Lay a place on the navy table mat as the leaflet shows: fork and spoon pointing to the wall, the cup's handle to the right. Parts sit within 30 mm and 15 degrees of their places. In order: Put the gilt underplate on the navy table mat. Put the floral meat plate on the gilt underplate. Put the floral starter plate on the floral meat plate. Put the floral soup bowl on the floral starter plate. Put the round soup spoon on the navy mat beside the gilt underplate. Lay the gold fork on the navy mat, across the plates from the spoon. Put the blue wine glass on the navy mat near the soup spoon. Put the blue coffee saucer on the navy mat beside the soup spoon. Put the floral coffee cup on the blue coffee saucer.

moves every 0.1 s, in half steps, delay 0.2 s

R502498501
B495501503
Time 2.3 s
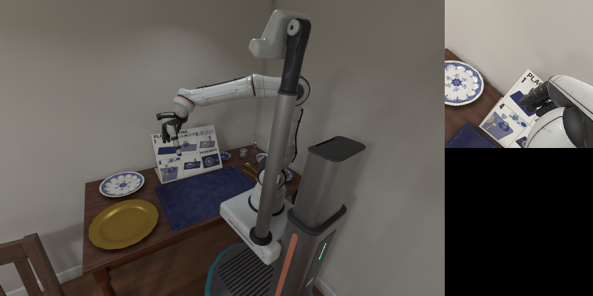C527 R440618480501600500442500582136t521485675i530648677m506649678r482650673l460647646e562533434

B482502510
B467504518
B455506524
B450507527
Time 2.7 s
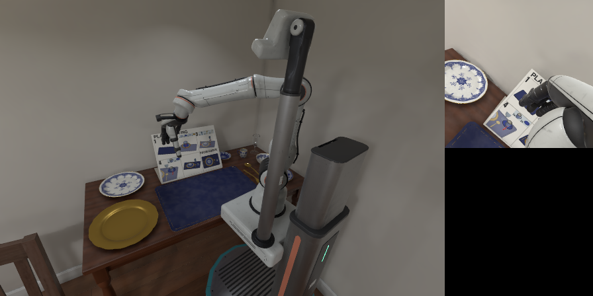C527 R441618473501600500440501580136t521485675i530649677m506649678r482650673l460647646e563533431

B453506526
B462504522
B475503514
hold
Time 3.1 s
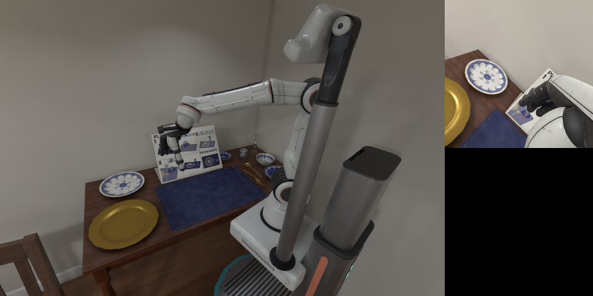C527 R448618444501600501434500575136t521485675i530649677m506649678r482650673l460647646e572533413

hold
hold
hold
hold
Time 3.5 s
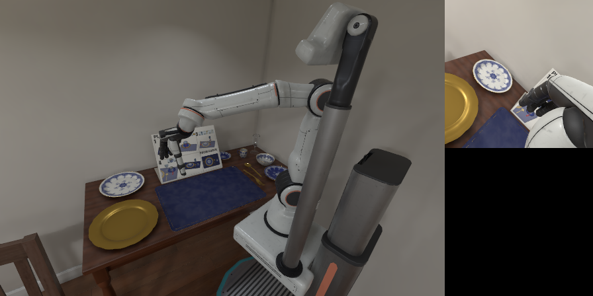C527 R449618439501600501433500574136t521485675i530649677m506649678r482650673l460647646e576533407

hold
hold
R489512494500490500500t500503501i500497501m500496500r500496500l500497501
R475532483500478500500t500509501i500491501m500490500r500491500l500493504
R454558472500462500500t500511501i500489501m500488500r500488500l500493504
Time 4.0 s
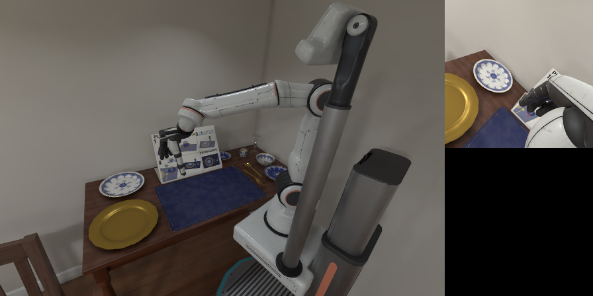C527 R449618439501600500433500574136t521485675i530649677m506649678r482650673l460647646e576533407

R438576462500448503500t500511500i500489500m500488500r500488500
R434582461499444504500t500511500i500489500m500488500r500488500l501494503
R437578461498446503500t500512500i500489500m500488500r500488500l501491504
R443570466498450503500t500513500i500489500m500488500r500488500l500491504
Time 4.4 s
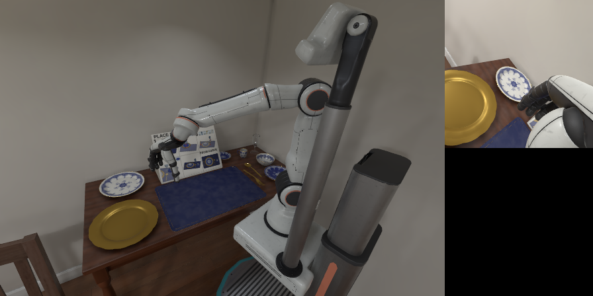C527 R439630433502600501415501553118t521497677i530636678m506636678r482636673l460639650e567533408

R451558472498458506500t500512500i500490500m500488500r500488500l500491503
R458548475498466506500t500511500i500489500m500488500r500488500l500489502
R460546476498468506500t500508500i500491500m500495500r500495500l500490500
R460548476496466505500t500503500i500496500m500496500r500496500
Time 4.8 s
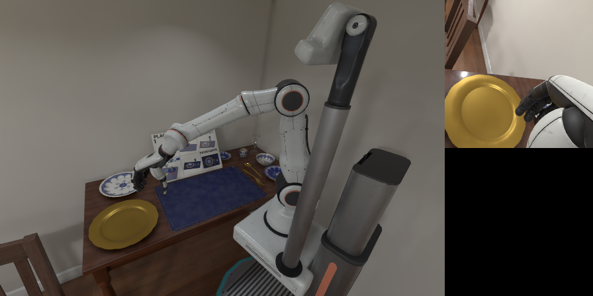C527 R426646425502600501401502517087t521512677i530621678m506620678r482620673l461627655e551535411

R460548476496466505500t500502500i500498500l499498498
R460548476498468503500t500502500i500498500
R461550475498468503500t499500500i500499500
R453560469498460503500t500501500
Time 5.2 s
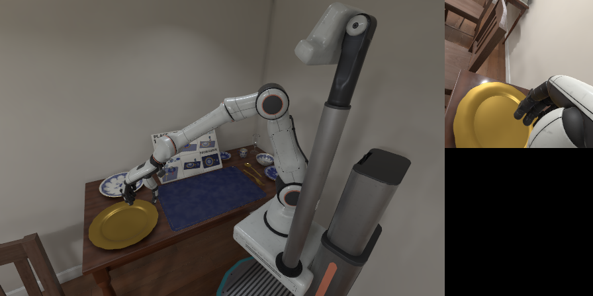C527 R417657420501600501400501491072t522519677i530613678m506613678r482613673l461616655e537540413

R446574465498454503500
R454574472498462503500
R471566482498476503500
R486546492496488505500
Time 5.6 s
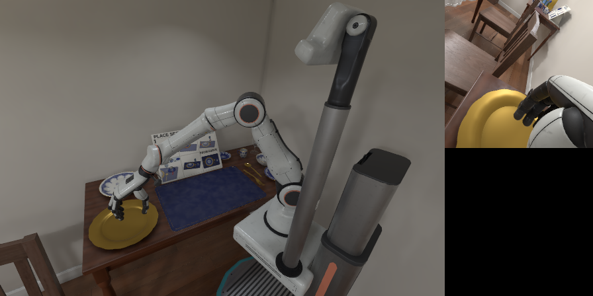C527 R406671414501600501408501461070t521521677i530612678m506612678r482613673l461616655e520550416

R497528498
R503512500
hold
hold
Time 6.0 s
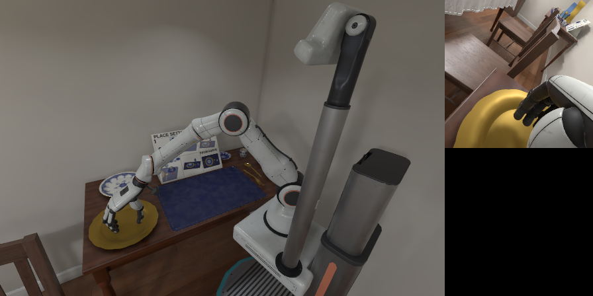C527 R401682411499600500413500450070t521521677i530612678m506612678r482613673l461616655e511557418

hold
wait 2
R503496500
hold
R503496500
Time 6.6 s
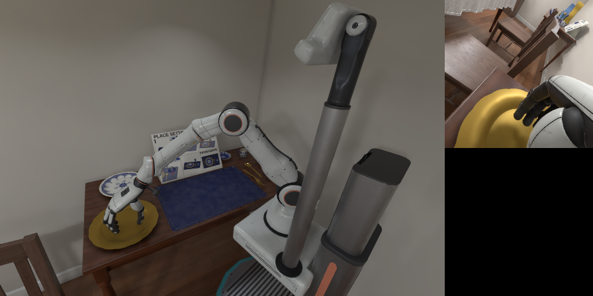C527 R402683411499600500413499451070t521521677i530612678m506612678r482613673l461616655e511557418

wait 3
R502500501
R500502503
R498504503
R496506502
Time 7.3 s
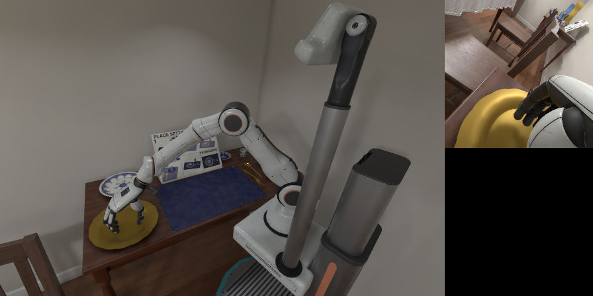C527 R402683411499600500413499451070t521521677i530612678m506612678r482613673l461616655e511557418

R498508503
R500508503500500500500
R502508501
R502508501
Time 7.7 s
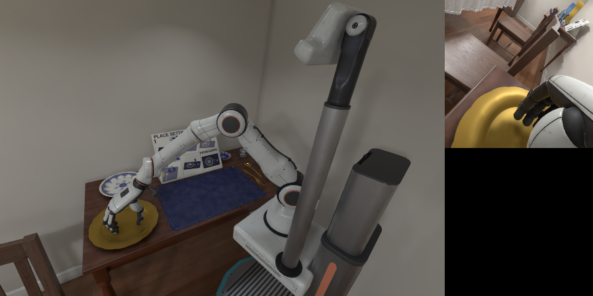C527 R401685412499600500413499451070t521521677i530612678m506612678r482613673l461616655e509558419

R503508500
R503510500
R503498500
hold
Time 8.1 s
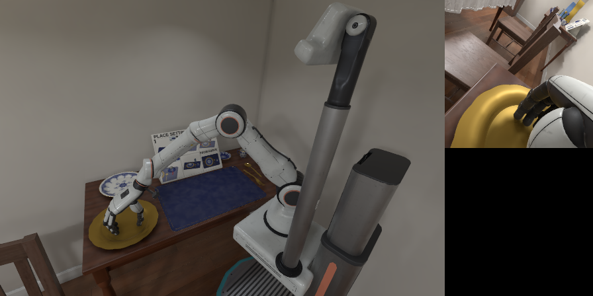C527 R400686412499600500413499451070t521521677i530612678m506612678r482613673l461616655e508559419

hold
hold
hold
hold
R506496492
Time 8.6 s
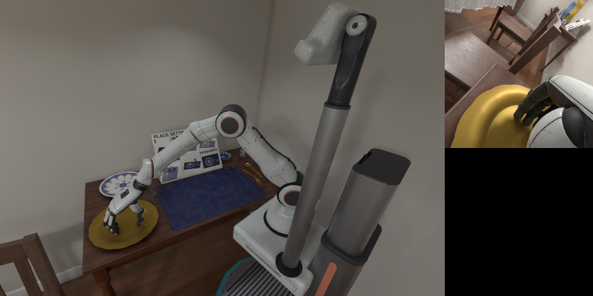C527 R400686412499600500413499451070t521521677i530612678m506612678r482613673l461616655e508559419

R511496486t500499500
R519496472
R526496460
R535496446
R542498436
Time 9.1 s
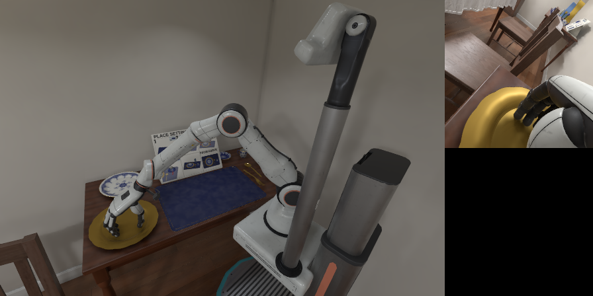C527 R402686409499600499413499451070t521521677i530612678m506612678r482613673l461616655e510558417

R544500433t501500500
R539500440
R529498457
R518494476
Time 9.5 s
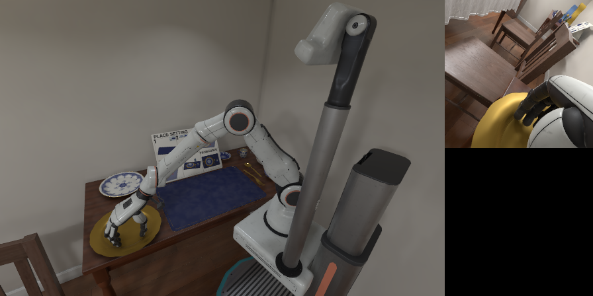C527 R410686396498600500413498451070t521521677i530612678m506612678r482613673l461616655e515553412

R509484489500498497500
R503472492501494496500
R503470490505484491500
R504476485508476486500
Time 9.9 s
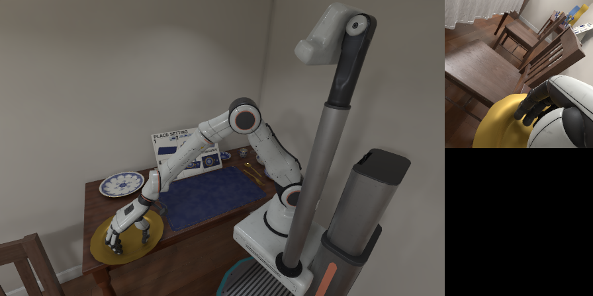C527 R414684389499600500413499450070t522521677i530612678m506612678r482613673l461616655e518551409

R505480481514470483500
R508482473519460479500
R510484467523454477500
R513484464530448478500
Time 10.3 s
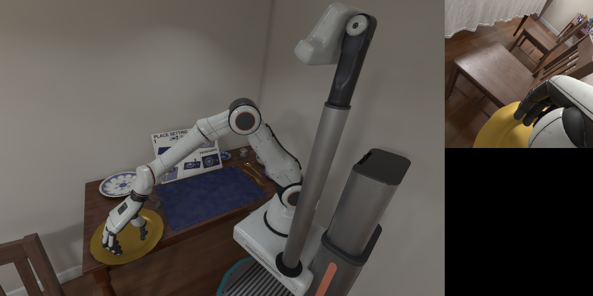C527 R415679386508599507423510437070t522521677i530612678m506612678r482613673l461616655e516551407

R515482458534442479500
R520488455540440481500
R523498454542440485500
R526508454546440490500
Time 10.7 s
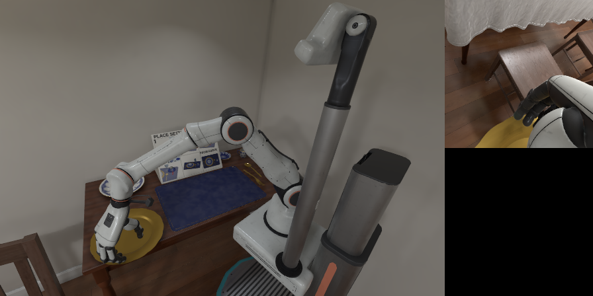C527 R418675380517593533457537418070t522521677i530612678m506612678r482613673l461616655e509558400

R528516458548442494500
R531524461548444500500
R531528463549444505500
R528538474545446510500
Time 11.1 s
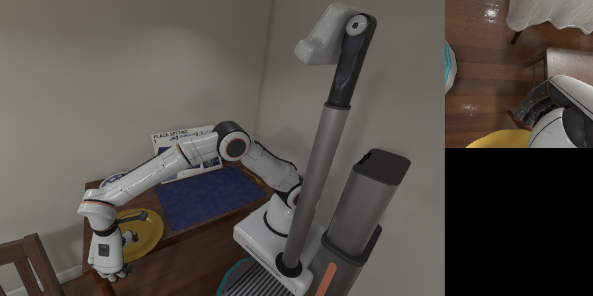C527 R421676372502575566497566425070t522521677i530612678m506612678r482613673l461616655e506565386

R524550483541448512500
R516548492531458512500
R511538499521472509500
R506522502509486505500
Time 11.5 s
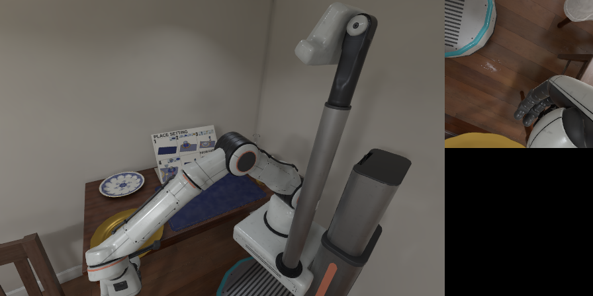C527 R425683368467547582517588456070t522521677i530612678m506612678r482613673l461616655e510567372

hold
hold
hold
hold
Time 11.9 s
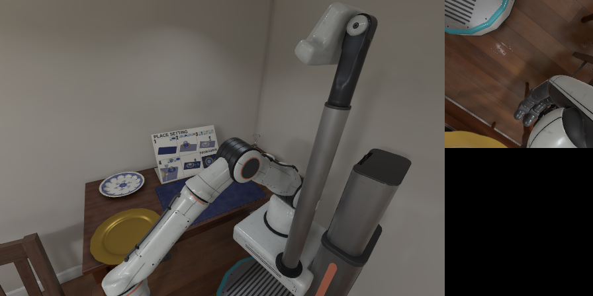C527 R425688367455537581518593468070t522521677i530612678m506612678r482613673l461616655e511569368

hold
R500500503
R501500506
hold
hold
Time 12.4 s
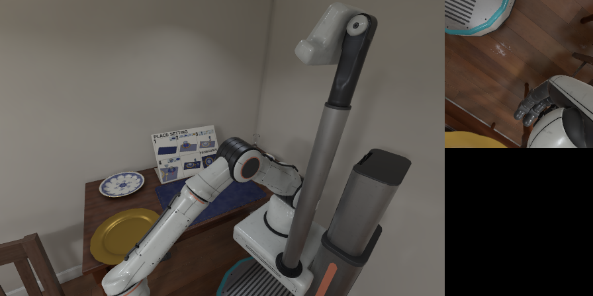C527 R425688367455538581518593467070t522521677i530612678m506612678r482613673l461616655e511568369

hold
R499500512502500501500t500505500i500495500m500495500r500495500l500497500
R494502524503500502500t500510500i500489500m500490500r500490500l500491500
R488504531t500512500i500487500m500488500r500488500l500489500
R485502532t500511500i500487500m500488500r500488500l500490500
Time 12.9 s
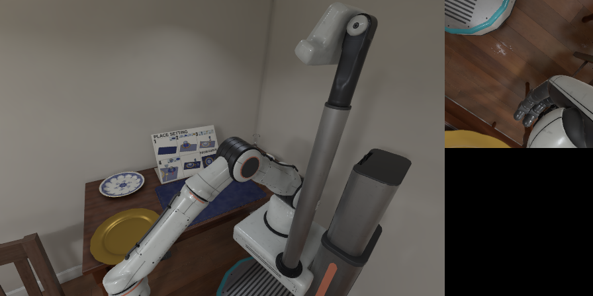C527 R425688369455537581518593468064t522523677i530609678m506609678r482610673l461614655e511568369

R485502532t499510500i500494500m500489500r500489500l500489500
R484502531t499509500i500493500m500495500r500495500l500490500
R488502526t500503500m500496500r500496500l501495500
R491500518t500499500i500498500m500499500l501498500
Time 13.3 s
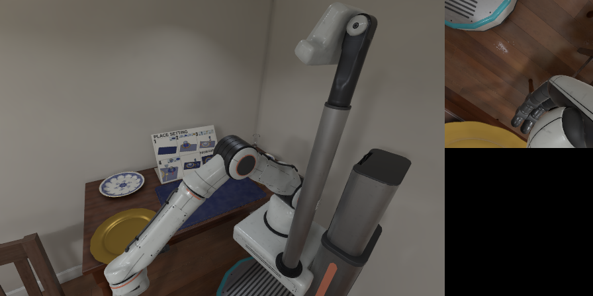C527 R421689376455536581518593468036t521537677i530595678m506594678r482594673l460599655e509568372

Rt501503499i500497499m500497499
R500498503t500502500i500500499m500499500
Rt500503500i500498500m500499500
Rt500505499i500497500m500499500
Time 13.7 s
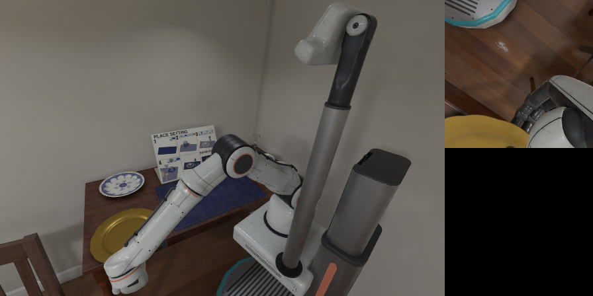C527 R420689379455536581518593468028t521541676i530590678m506591678r482592673l461595655e508569373

Rt500501500i500501500m500501500
Rt500499500i500502500m500501500
hold
R501498498
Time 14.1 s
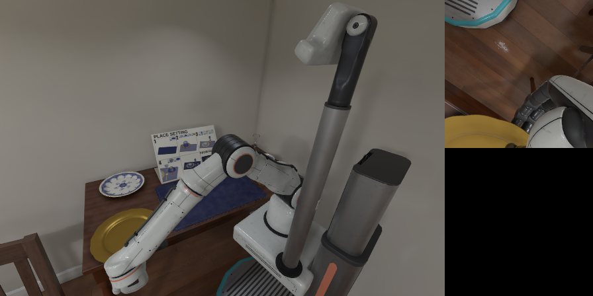C527 R420689379455536581518593468025t522544676i530590678m506591678r482592673l461595655e508569373

hold
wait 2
Rt500504500i500495500m500495500r500495500l500494500
hold
Ri500495500m500495500r500495500l500494500
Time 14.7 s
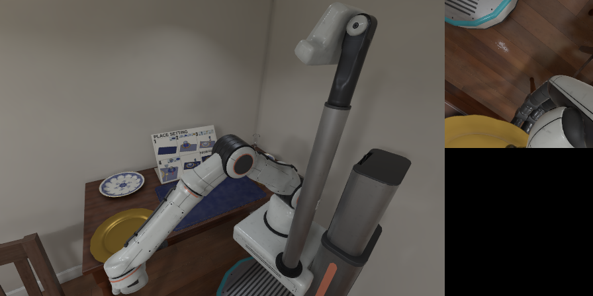C527 R420689379455536581518593468028t521542676i530591678m506591678r482592673l461595655e508569373

Rt500503500i500495500m500495500r500495500l500494500
Rt500503500i500495500m500495500r500495500l500494500
Rt500503500i500495500m500495500r500494500l500494500
Rt500503500i500495500m500495500r500494500l500494500
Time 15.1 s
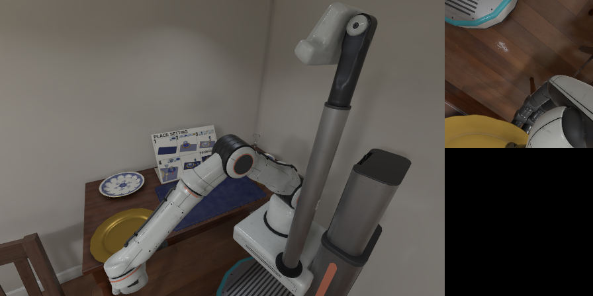C527 R420689379455536581518593468017t522546676i530585678m506585678r482585673l461587656e508569373

Rt500503500i500495500m500495500r500494500l500494500
Rt500504500i500494500m500495500r500495500
Rt500504501i500495500m500495500
Rt500502499i500498499m500500499r500496500l500497499
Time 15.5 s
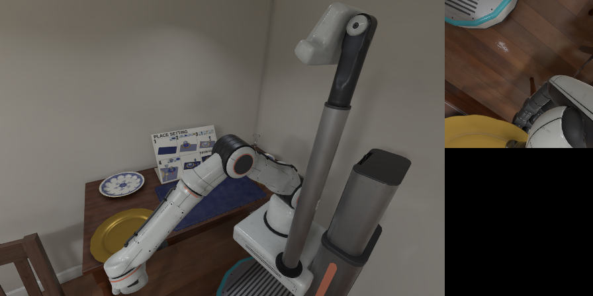C527 R420689379455536581518593468006t522550676i530578678m506578678r482577673l461579656e508569373

Rt501511496i500495497m500499498
Rt502522491i499490495m500496497r501496498
Rt503529488i499486494m500493497r501494497l500499500
Rt503527489
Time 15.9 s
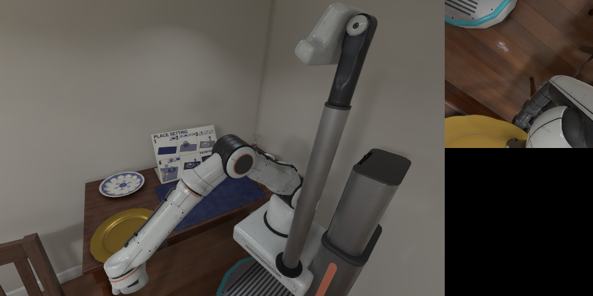C527 R420689379455536581518593468001t522552676i530574677m506575677r482574674l461575655e508569373

Rr501495498l500499500
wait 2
R502492501505500504500
R503484500509500507500
R503470500517500511500
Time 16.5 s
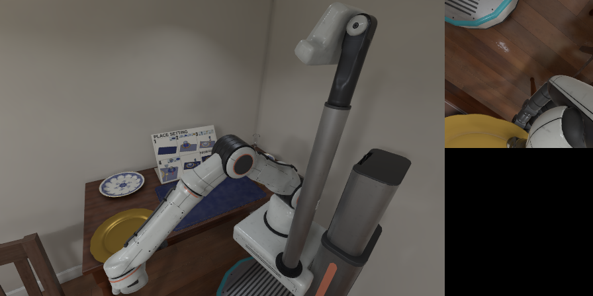C527 R420689379455536582518593469000t522555675i530573677m505574676r483573673l461574655e508569373

R503454502525502514500
R509440512526508515500
R515434527523516513500
R523442556515530509500
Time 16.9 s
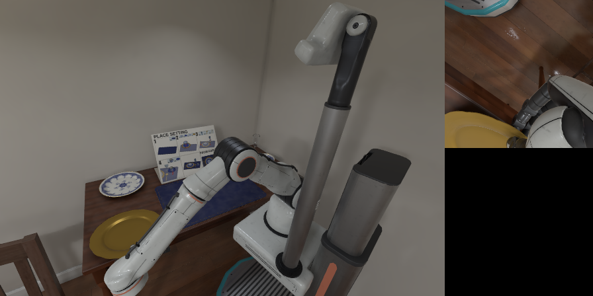C527 R420681380453520586510598483000t522554675i530573677m505573676r483571672l461574655e510569370

R530454582509544505500t502528489m501494498r499500500l501499500
R537468599506554502500
R539480604504556501500
R539486609504558501500
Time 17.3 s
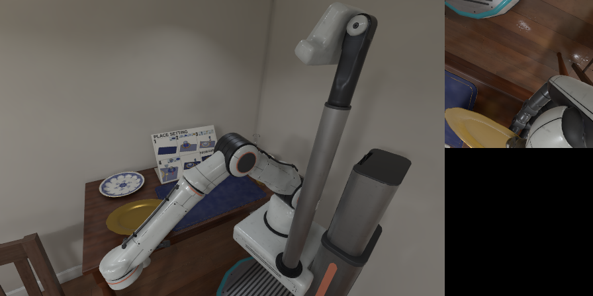C527 R427669394476510597503599490000t522553676i530573677m506574676r483570672l461573655e510567373

R540490612504560501500
R541494613506558499500
R541496613504558498500
R541498613503558500500
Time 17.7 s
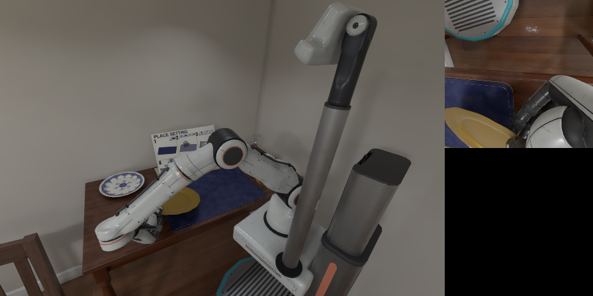C527 R438666418519509598498600491000t522553676i530573677m506574676r482570672l462573655e504568384

R541502613503556500500
R537510602503550500500
R530520585500540503500
R522528553496524505500
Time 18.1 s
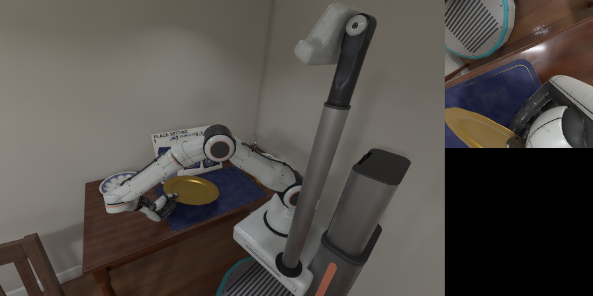C527 R450667441558509581495600493000t522553676i530573677m506574676r482570672l462573655e498572400

R512528524492510507500m501493497r501499500
R507520508490504510500
R503510502489500514500
R503504502489498514500
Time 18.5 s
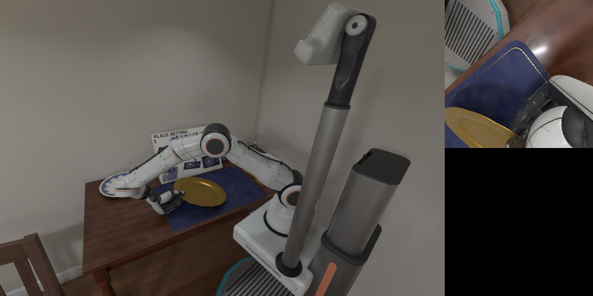C527 R454674450571515569490599489000t522553676i530573677m506574677r483570672l462573655e495575410

R503502502487498513500
R503500500490500510500
R503498500495500506500
R502498501498500503500
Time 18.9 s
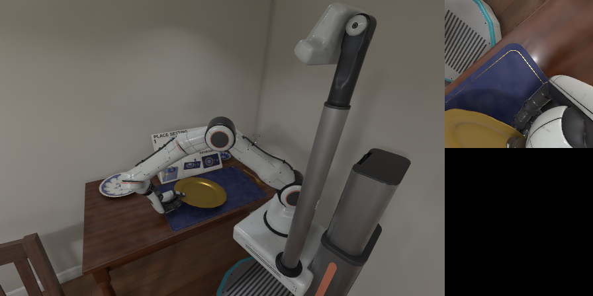C527 R454676451569528567480596480000t522554676i531573677m507573676r483571672l462573655e499569412

R503498500499500502500
hold
hold
R506504502486500515500t501520492i498490496m500495497
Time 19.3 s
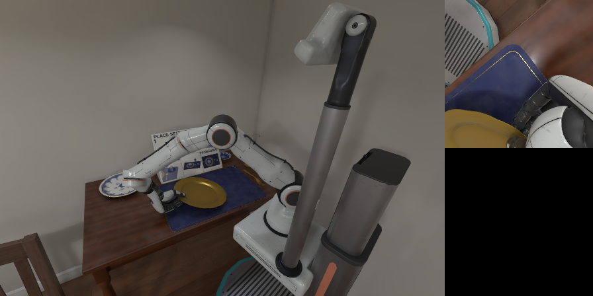C527 R454676450568531567478595478000t522554676i531573677m507573676r483571672l462573655e500568413

R508508506472500529500t500507498i499497499m500498499r500499500
R513504510466500534500t500499500i501500500m500501500r500501500
R514506511465500536500t500498500i501501500m500501500r500501500l500502500
R513506513463502537500t500498500m500502500r500502499l500503500
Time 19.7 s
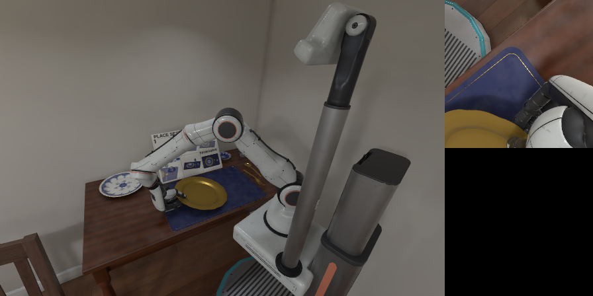C527 R455679451563548562466588466000t522554676i530574678m507573677r483571673l462573655e506562415

R513504513462502536500t500498500i500502500m500502500r500502499l500503500
R513504513463500535500t500495500i500507500m500508500r501504499l500507500
R513506513466500534500t500489500i500514499m500514500r499522502l499517500
R510504510466502534500t499482500i500517500m500518501r500518500l500519500
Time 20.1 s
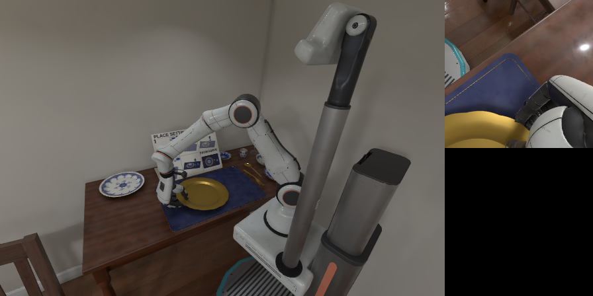C527 R456682452546577545446564446006t522550676i531578678m507576677r482576673l462576655e519551421

R508502509466502534500t499481500i499520498m499518501r500517499l500516501
R506502505468502531500t500490500i498521498r500511499l500514500
R502502501473502528500t500498500i498520499m499507500l500510500
R495504496482502516500m500504500
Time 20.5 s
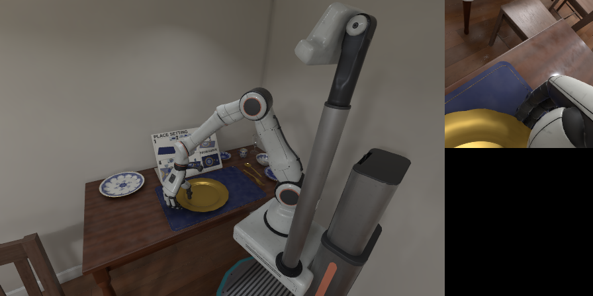C527 R457684452524594524433534434046t521530676i530598676m506598678r483597672l461598655e529546427

R492502491490500510500i499506501m500502500l500502500
R491500488i500502501
R494494488i500500502m500499500
R495484491502500497500i501498502
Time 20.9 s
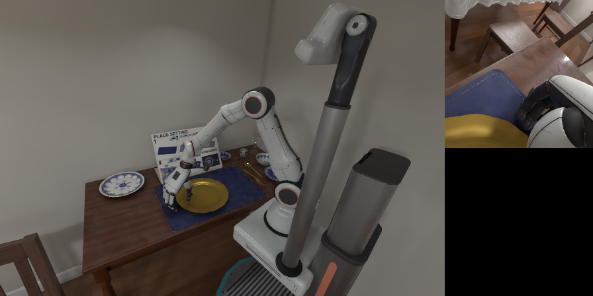C527 R455685451512598513430518431056t521530676i528612676m506603678r482603673l461606655e532545431

R496476495504500495500i501494501
R500482497i501492500
Ri500493500
hold
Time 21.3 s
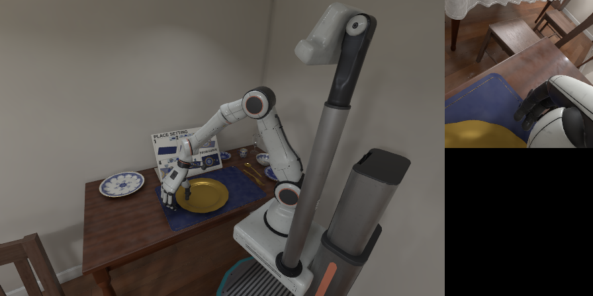C527 R453681449514598514430520431053t521530676i529608678m506602678r482603673l461606655e532545429

hold
R502488501t500496500i500504500m500505500r500504500l500504500
R496478502500502500500t500492500i500508500m500508500r500508500l500508500
R478470508502508501500
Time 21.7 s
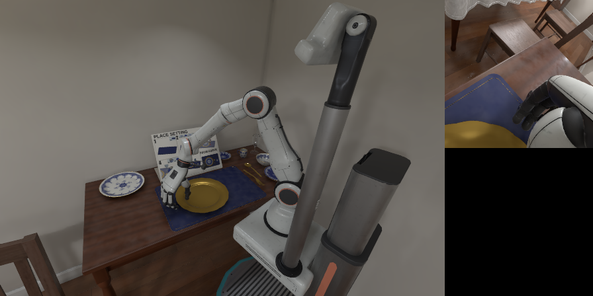C527 R453681449515598514430520431051t521530676i529602678m506602678r482603673l461606655e532545429

R455472516500512503500
R422480528499520504500
R398490537499526507500
R387496541500528510500
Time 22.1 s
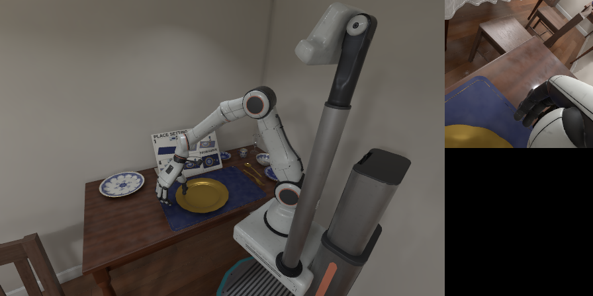C527 R446675452514598513425520436066t521523676i529610678m506610678r482611673l461613655e532544428

R383498543501530511500
R380498543503530512500
R381496542503528515500
R380496541505526516500
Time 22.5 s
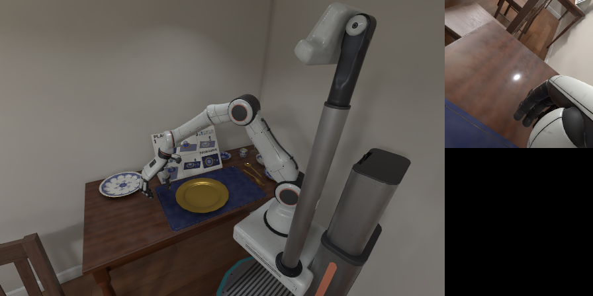C527 R420675462513599510412516455066t521523676i529610678m506610678r482611673l461613655e520553433

R380496541505526516500
R382498540505526516500
R384498539506524518500
R386498536509520517500
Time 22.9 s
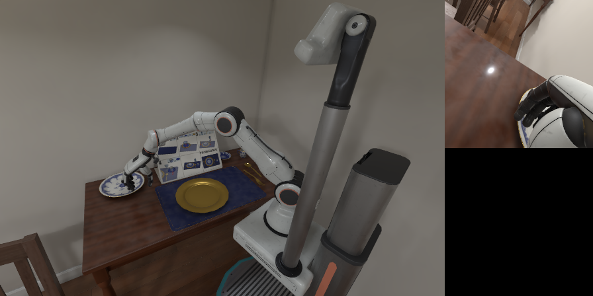C527 R393675472507599510404510474066t521523676i529610678m506610678r482611673l461613655e508567437

R394496532509516517500
R423498524508510516500
R451498515507506513500
R477496507
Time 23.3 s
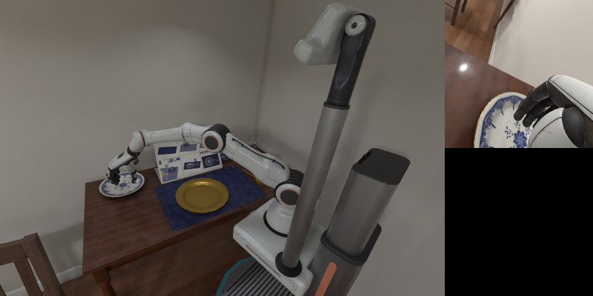C527 R369675480500599514401502489066t521523676i529610678m506610678r482611673l461613655e496586440

hold
hold
hold
R501508498
